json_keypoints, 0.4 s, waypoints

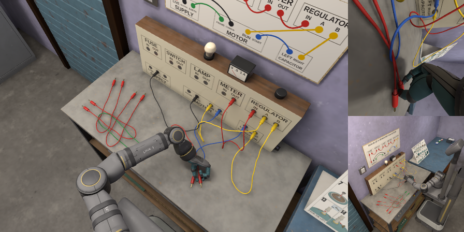R 407 22 813, -53 -40 -74, 60 -80 0, 3, tips 12 27 103, 17 49 104, 5 37 61. Base. Camera 143 -58 1739, 40 32 -86, 62 -79 0
{"arm": {"points": [471.2, 70.7, 902.2, 400.3, 31.6, 812.9, 414.3, 13.1, 812.9], "thumb": [12.5, 26.8, 103.1], "index": [17.2, 48.8, 103.6], "middle": [5.1, 36.7, 60.8]}, "base": [0.0, 0.0, 0.000]}

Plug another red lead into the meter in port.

{"arm": {"points": [472.1, 71.1, 900.1, 397.4, 37.2, 810.8, 419.0, 8.6, 810.7], "thumb": [12.7, 20.7, 104.5], "index": [10.7, 61.1, 106.0], "middle": [5.1, 36.8, 62.6]}, "base": [0.1, 0.0, 0.000]}
